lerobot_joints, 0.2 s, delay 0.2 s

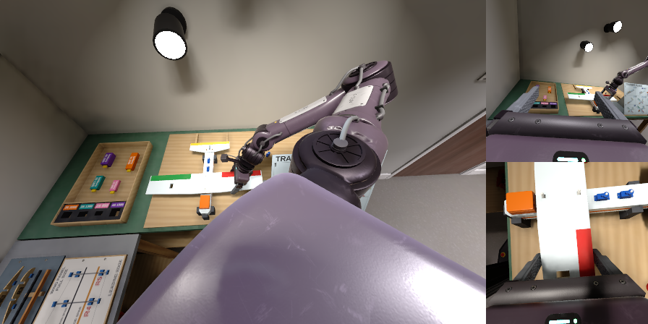R joints 82 92 -126 123 -29 -14 -114, 339 -310 83, 29 25 -92, 64 -77 0, 97. L joints -32 67 44 93 -60 61 -136, 449 398 402, 48 -88 -7, -87 -48 10, 110. Torso joints 828. Base. Head -53 55. Camera 97 -57 728, 34 -46 -82, -80 -60 0
{"right_j1.pos": 82.4, "right_j2.pos": 92.1, "right_j3.pos": -126.3, "right_j4.pos": 122.5, "right_j5.pos": -28.5, "right_j6.pos": -13.5, "right_j7.pos": -114.3, "right_grip.pos": 88, "left_j1.pos": -32.1, "left_j2.pos": 66.8, "left_j3.pos": 43.7, "left_j4.pos": 92.8, "left_j5.pos": -60.0, "left_j6.pos": 60.6, "left_j7.pos": -136.3, "left_grip.pos": 100, "t1.pos": 827.7, "forward.pos": 0.0, "left.pos": 0.0, "turn_left.pos": 0.0, "pan.pos": -53.3, "tilt.pos": 54.9}

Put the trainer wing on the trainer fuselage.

{"right_j1.pos": 82.2, "right_j2.pos": 91.9, "right_j3.pos": -126.5, "right_j4.pos": 122.4, "right_j5.pos": -28.2, "right_j6.pos": -13.5, "right_j7.pos": -114.3, "right_grip.pos": 99, "left_j1.pos": -32.1, "left_j2.pos": 66.8, "left_j3.pos": 43.7, "left_j4.pos": 92.8, "left_j5.pos": -60.0, "left_j6.pos": 60.6, "left_j7.pos": -136.3, "left_grip.pos": 100, "t1.pos": 827.7, "forward.pos": -0.1, "left.pos": -0.1, "turn_left.pos": 0.0, "pan.pos": -53.2, "tilt.pos": 54.9}
